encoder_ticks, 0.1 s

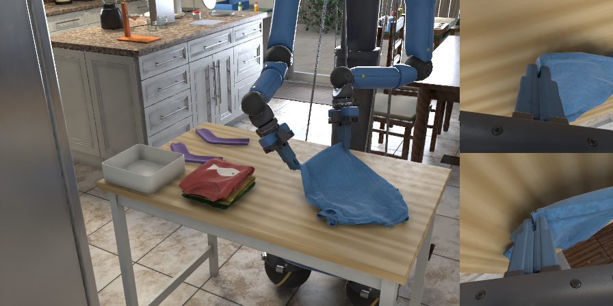R joints -9 24 61 36 -82 -58, 564 -9 864, -3 58 -81, -89 36 29, 3. L joints -40 -15 113 -22 -89 13, 358 93 866, 35 20 -91, 37 86 34, 3. Torso joints 761. Base. Camera 1814 457 1505, -80 -44 -41, -47 88 -3
1947,2324,2740,2456,1111,1383,3,1593,1877,3329,1793,1033,2195,3,761,0,0,2048

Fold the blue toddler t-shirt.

1978,2327,2687,2457,1101,1324,0,1544,1898,3272,1814,1040,2265,0,761,0,0,2048
